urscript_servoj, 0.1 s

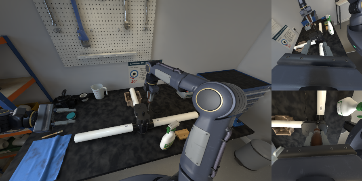R joints -14 23 -6 76 -18 83 -85, 504 -221 316, 3 -1 -100, -100 -10 -3, 27. L joints 56 10 35 100 46 87 36, 404 209 375, 14 -94 -30, -88 3 -48, 42. Torso joints 576. Base. Camera 57 -19 744, 78 -18 -61, -23 -97 0
servoj([-0.2443, 0.4083, -0.1050, 1.3195, -0.3165, 1.4469, -1.4793]) # right
rq_move(191) # right
servoj([0.9761, 0.1661, 0.6142, 1.7428, 0.8049, 1.5138, 0.6344]) # left
rq_move(157) # left
set_torso([0.576])
set_base([0.000, 0.000, 0.0000])

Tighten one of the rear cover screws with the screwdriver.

servoj([-0.1975, 0.4895, -0.0369, 1.1481, -0.3363, 1.5439, -1.8400]) # right
rq_move(255) # right
servoj([0.9755, 0.1687, 0.6141, 1.7432, 0.8036, 1.5113, 0.6337]) # left
set_base([0.000, 0.000, 0.0001])
